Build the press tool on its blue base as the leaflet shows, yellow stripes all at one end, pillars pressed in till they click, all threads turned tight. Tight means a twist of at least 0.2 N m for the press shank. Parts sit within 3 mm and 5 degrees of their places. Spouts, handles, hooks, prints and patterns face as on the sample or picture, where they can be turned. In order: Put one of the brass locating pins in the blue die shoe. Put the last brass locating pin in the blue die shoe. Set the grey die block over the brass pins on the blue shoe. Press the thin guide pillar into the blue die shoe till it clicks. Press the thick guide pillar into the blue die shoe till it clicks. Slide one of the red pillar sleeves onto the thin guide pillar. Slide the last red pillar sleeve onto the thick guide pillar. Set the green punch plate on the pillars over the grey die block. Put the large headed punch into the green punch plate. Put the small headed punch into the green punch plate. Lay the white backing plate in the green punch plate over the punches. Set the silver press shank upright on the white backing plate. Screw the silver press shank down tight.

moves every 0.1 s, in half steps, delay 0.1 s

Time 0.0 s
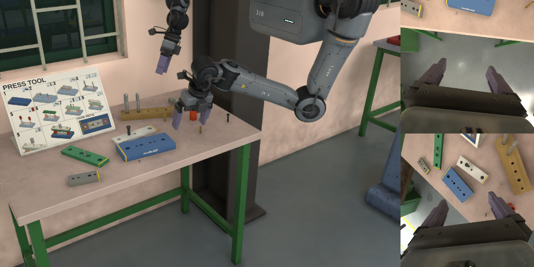C529 R462645643469592476508528596094e494520705 L493657551477595521585509552094e589635547

hold
R500494500 L500494500
R500480500e500480500 L500480500e500482500
R500464500e500464500 L500464500e500464500
R500454500e500454500 L500454500e499456499
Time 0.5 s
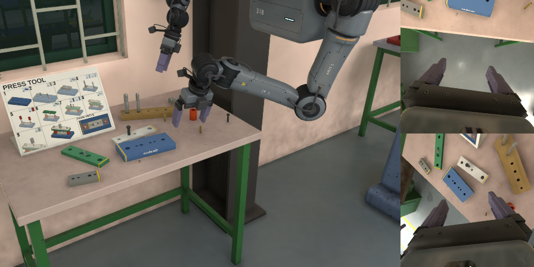C529 R462642643469592476508528596094e495518705 L493653551477595521585509552094e589633547

R500454500e503454500 L500454500e499458499
R500460500e500460500 L500460500e500460500
R500474500e494474503 L500474500e503462506
R500490500 L500490500
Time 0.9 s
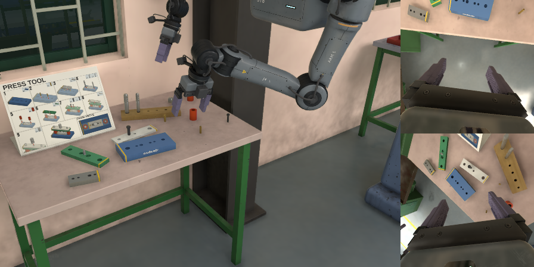C529 R462632643469592476508528596094e495507705 L492644551477595521585509552094e589622547

hold
hold
hold
hold
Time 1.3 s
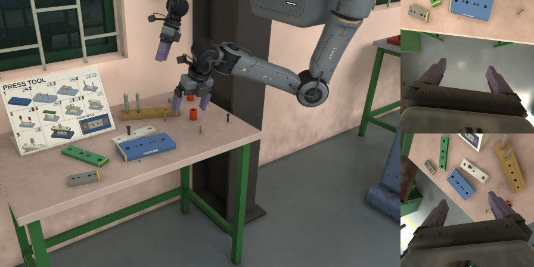C529 R462632643469592476508528596094e494507705 L492644551477595521585509552094e589621547

R516514501503490503460 L512526478482520502500
R534532504505480507460 L525552452463542504500
R553552505505470510460 L538570429452560502500
R564564507506460511500 L543576417445570498500
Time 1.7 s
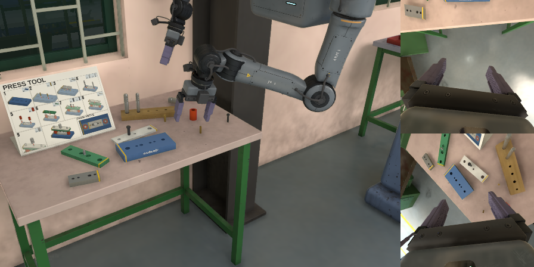C529 R469639644468591474493525597086e493512706 L497653542479598504596520522094e596623536

R570568507506458514460 L548576406444576493500
R572570507505456515462 L552572399446580488500
R571570511505456515500 L555566399448580485500
R571570508504456517500 L555558399454578482500
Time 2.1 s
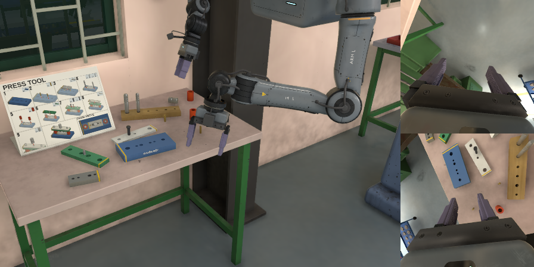C529 R485654646469589467459518589033e489529708 L509670521480594474590508457094e607620511

R572570507501454517500 L555550396457574476500
R571568508501454517500 L554544397458574475500
R568568508499456518500 L554536397461574472500
R572570507498456517500 L555530396462574468500
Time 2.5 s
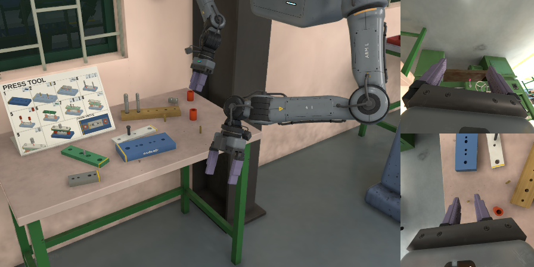C529 R501670648470585457430511570033e490550709 L521680497477587456549472418094e613607487

R574570508496456516500 L553524394462576465500
R570568507495456514500 L552518393462578462500e485400407
R570568507493456513500 L552512396461580459500
R567564507492460512500 L548506400463580458500
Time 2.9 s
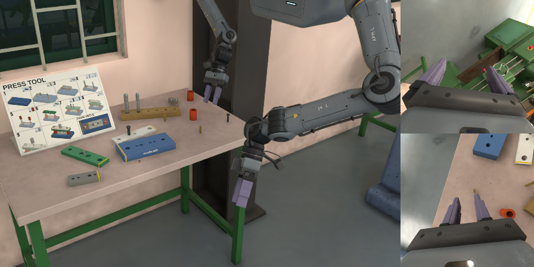C529 R515683649476581446411504546033e494563708 L531683476472580447493444418094e612591470

R557552509495468509500 L543502409466578458500
R538536505496478507500 L533496416466578458500
R517518502497488503500 L521490424466580458500
R506504500500496500500 L511486432466582458500e522460485
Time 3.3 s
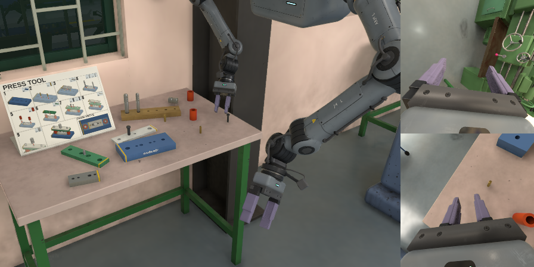C529 R526693650484577438403500525033e500576706 L539683457464576445433438458094e610573460

R500500500 L499482442464582462500e538476494
L491478454464584465500e538482497
L474472463462584468500e525480496
L460466469459586473500e520482496
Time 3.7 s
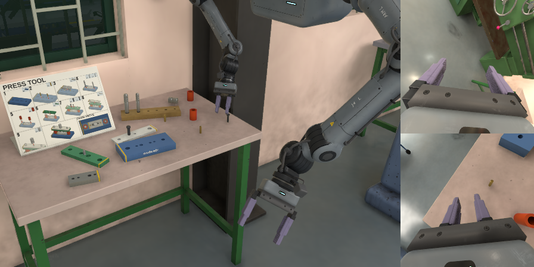C529 R526694650484577438403500525033e501576706 L537678443451573453413463533094e617565457

L449462478458586478500e510482495
L447462487455582481500e504486496
L449464497461570486500e498486496
L462472500470552491500e496488496
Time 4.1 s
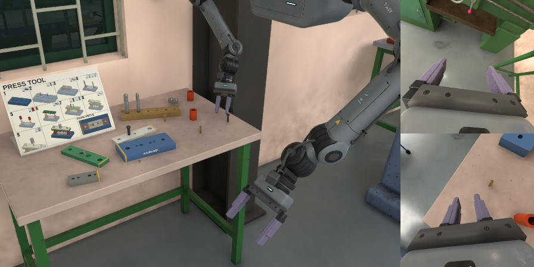C529 R526694650484577438403500525033e500576706 L526669440436568465447493584094e618562456

L479484500484528496500
L493496502496510499500
hold
hold
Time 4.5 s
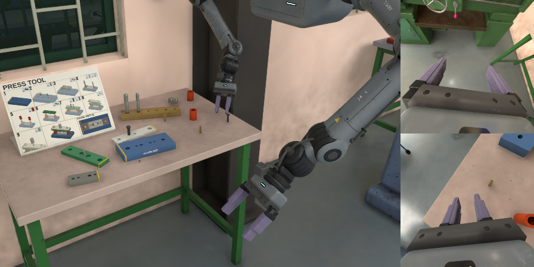C529 R526694650484577438403500525033e500576706 L523667440433567469458500591094e617561456

B500500501
B503497511
B509492528
B514487544
B516485553
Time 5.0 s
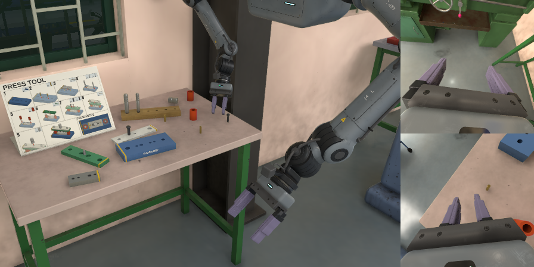C529 R517694646489577437401500517033e487576700 L531667437435567464451500587094e623561460

B516485553
B513488543
B508493527
hold
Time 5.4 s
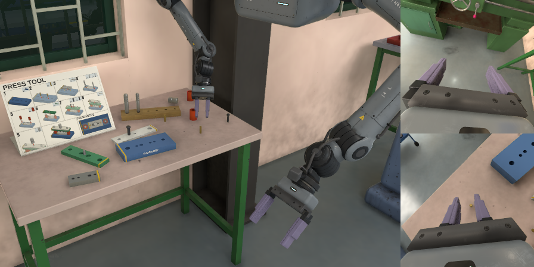C529 R502693638497577436400500504033e466576688 L544667433440567456440500580094e633561468

hold
R501500501
hold
hold
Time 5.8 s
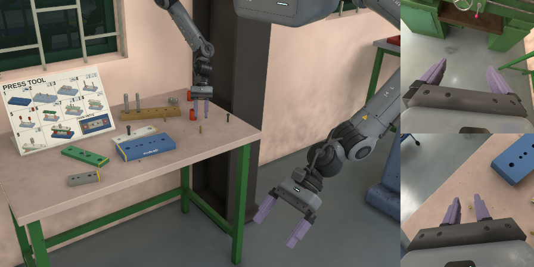C529 R503693639497577436400500504033e467576688 L544667433440567456440500580094e633561468

hold
R500524500
R500546500
R503552500
R501548501
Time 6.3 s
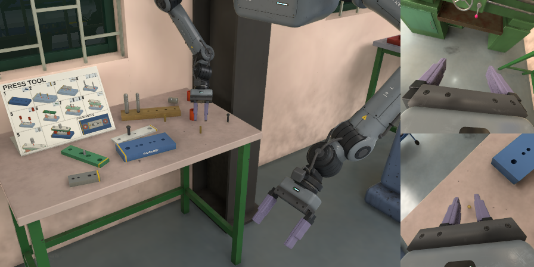C529 R503700639497577436400500504033e470582686 L544667433441567456440500580094e633561468

R500532500
R500516500
hold
hold
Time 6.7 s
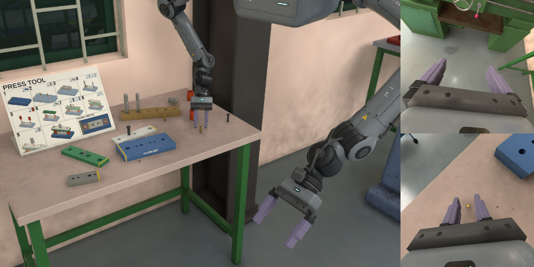C529 R503706639497577436400500504033e472586685 L544667433441567456440500580094e633561468

R500500500500500500467
hold
hold
hold
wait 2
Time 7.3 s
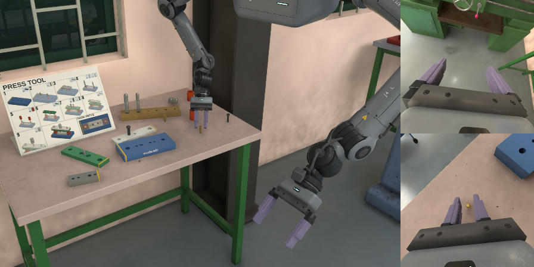C529 R503706639497577436400500504015e472586685 L544667433441567456440500580094e633561468

hold
hold
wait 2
R497478497500502500500
R488456492500506500500
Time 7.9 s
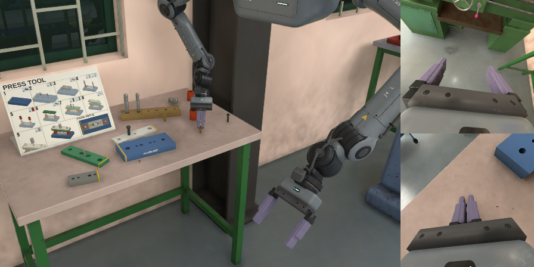C529 R503706639497577436400500504008e471584686 L544667433441567456440500580094e633561468

R459458479500516500500
R432470462500526500500
R419480450500532500500
R417486448500536500500
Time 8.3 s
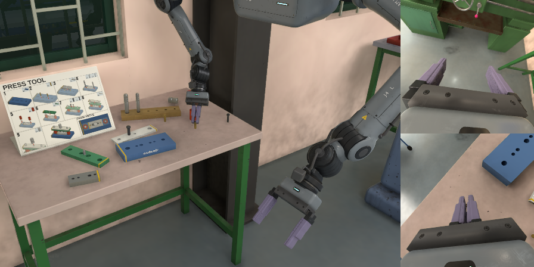C529 R493697633488577437402500519008e466578686 L544667433441567456440500580094e633561468

R417490451499536501500
R417492451499534501500
R417490451500536500500
R417490451500536500500
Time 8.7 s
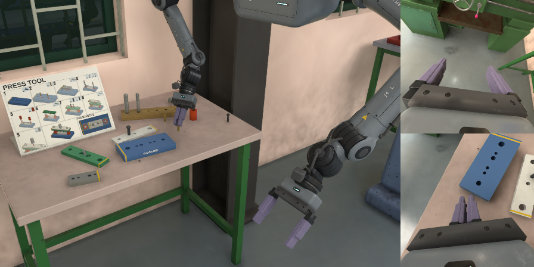C529 R474695621471577443411500545008e464578685 L544667433441567456440500580094e633561468

R417490451500534500500
R419490450500534500500
R417490451500536500500e483508477
R419492453500536500500
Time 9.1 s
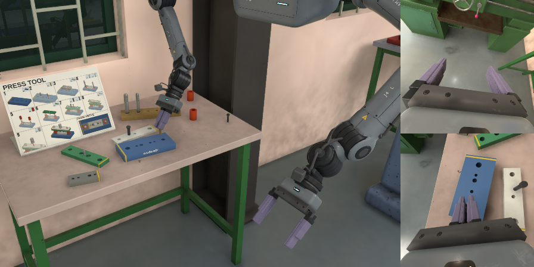C529 R456693610457577452426500567008e461579681 L544667433441567456440500580094e633561468

R417494454500534500500
R425502458500532500500
R449518470500522500500
R478534485503510500500
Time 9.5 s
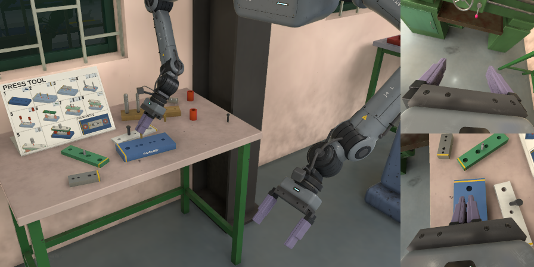C529 R439693601446576464445500584008e460583675 L544667433441567456440500580094e633561468

R494526497
R500508500500500500500
hold
hold
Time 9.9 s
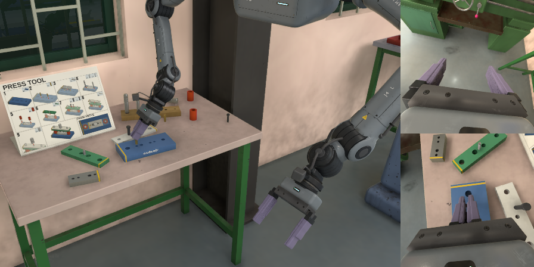C529 R437697599446577466447500585008e460586673 L544667433441567456440500580094e633561468

hold
hold
R499510501
R500522503
R504526501
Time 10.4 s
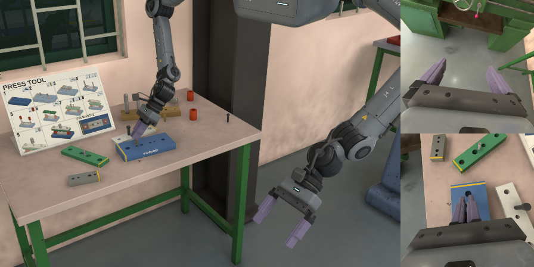C529 R437699600446577466447500585008e461587673 L544667433441567456440500580094e633561468

R504526501
R506532503
R509538505501500499500
R509536505
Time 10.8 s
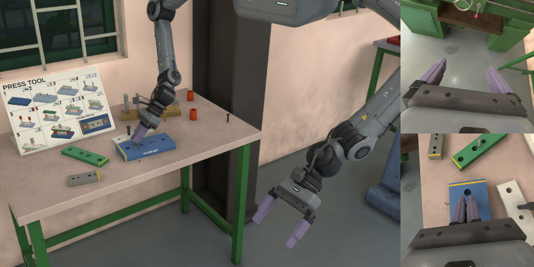C529 R437701600445576466447500585008e462589672 L544667433440567456440500580094e633561468

hold
hold
hold
R513532507
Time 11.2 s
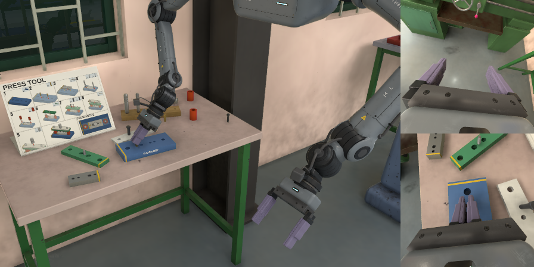C529 R437703600444576465448501585008e463591671 L544668433440567456440500580094e633561468

R517538508
R517536508
hold
hold
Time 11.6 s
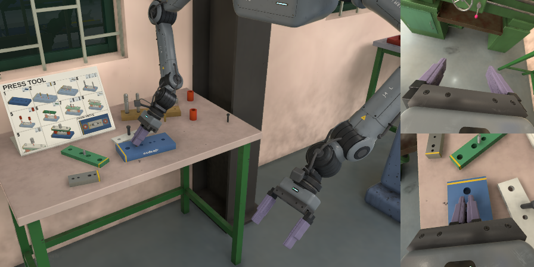C529 R437704600444575465448501585008e464592671 L544667433440567456440500580094e633561468

R509516502
R501504501505498494511
R500502500
hold
hold
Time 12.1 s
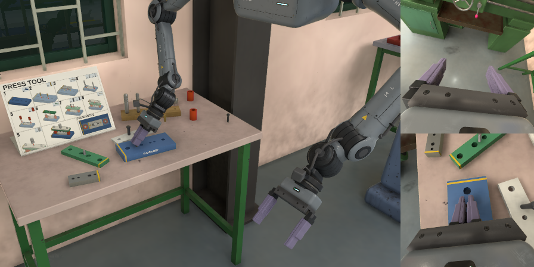C529 R437704600446577466447500585019e463591671 L544667433440567456440500580094e633561468

R500496500500502500500
R502478507500504500500
R508464521500510500514
R514468553500526503500
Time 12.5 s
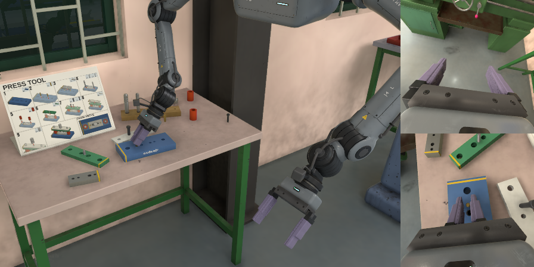C529 R438701601445577467449500586026e462588673 L544667432441567456440500580094e633561468

R526480581499542504500
R533490598499550504500
R534494602499554504500
R534494602499554504500
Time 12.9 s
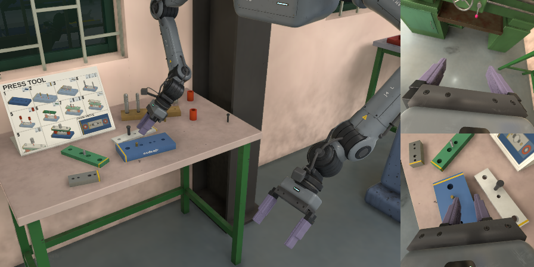C529 R443697619436575486479500598033e467588679 L544667433441567456440500580094e633561468

R534494602500554506500
R533494603500554506500
R534494602502552504500
R534494602503552506500e517504511
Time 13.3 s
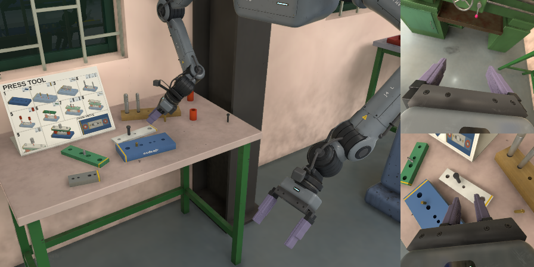C529 R451695642433573513519500598033e473590682 L544667433441567456440500580094e633561468

R534496602503554506500
R534500599502552504500
R532506592503548503500
R521522560503532503500
